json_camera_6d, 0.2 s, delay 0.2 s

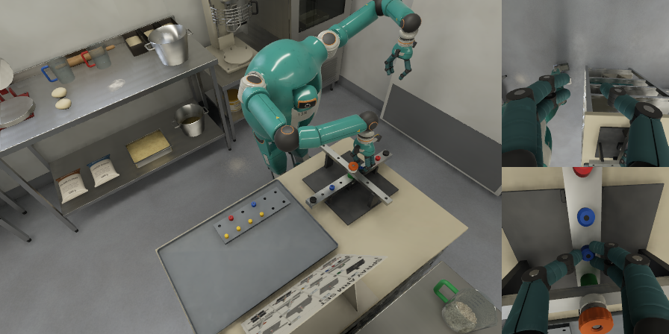R 453 -2 1271, 14 70 70, 52 55 -65, 8, tips 0 -12 144, 12 13 146, -12 13 145. L 667 -428 1417, 11 64 76, 54 61 -59, 40, tips 0 29 146, 12 -29 146, -12 -28 146. Base. Camera 1099, -10 -64 -76
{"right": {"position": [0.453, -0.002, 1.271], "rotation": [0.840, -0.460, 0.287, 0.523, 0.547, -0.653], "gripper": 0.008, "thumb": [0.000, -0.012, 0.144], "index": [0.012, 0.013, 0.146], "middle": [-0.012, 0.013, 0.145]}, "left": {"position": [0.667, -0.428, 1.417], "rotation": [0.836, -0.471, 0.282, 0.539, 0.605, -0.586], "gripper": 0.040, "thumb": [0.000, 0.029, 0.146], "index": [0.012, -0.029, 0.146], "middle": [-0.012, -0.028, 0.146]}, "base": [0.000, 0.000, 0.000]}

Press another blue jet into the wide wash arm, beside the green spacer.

{"right": {"position": [0.454, 0.002, 1.274], "rotation": [0.840, -0.460, 0.288, 0.525, 0.551, -0.649], "gripper": 0.000, "thumb": [0.000, 0.016, 0.127], "index": [0.012, -0.011, 0.135], "middle": [-0.012, -0.009, 0.135]}, "left": {"position": [0.668, -0.428, 1.416], "rotation": [0.836, -0.471, 0.283, 0.539, 0.605, -0.586], "gripper": 0.040, "thumb": [0.000, 0.029, 0.146], "index": [0.012, -0.029, 0.147], "middle": [-0.012, -0.029, 0.147]}, "base": [0.000, 0.000, 0.000]}
